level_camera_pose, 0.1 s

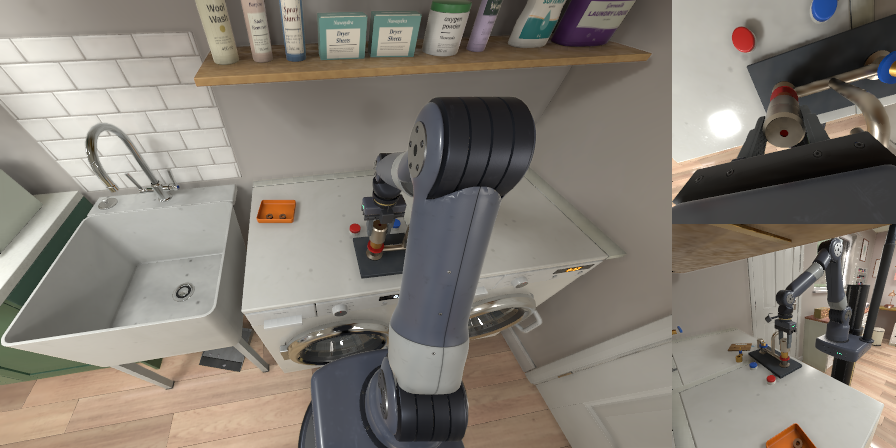R 129 578 491, 0 100 0, 99 0 13, 47. Camera 722, 0 75 67, 100 0 0
R532644373500600500599500513047

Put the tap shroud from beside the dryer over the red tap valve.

R532650373500600500599500513036
